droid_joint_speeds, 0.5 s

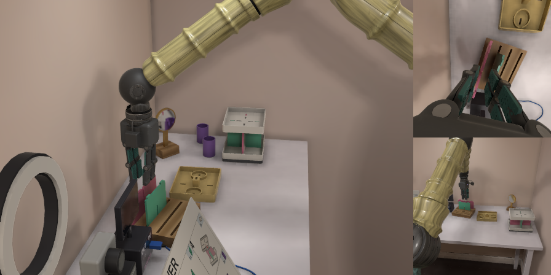R joints 128 -1 23 78 -22 -54 117, 869 -15 140, 0 0 -100, -100 -3 0, 23. Torso joints 588. Base. Camera 280 1058 765, 33 -86 -40, -93 -36 0

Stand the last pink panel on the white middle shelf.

[-0.05, -0.01, -0.02, 0.01, -0.01, 0.06, 0.00, 0.80, 0.002, 0.000, 0.000, 0.000]
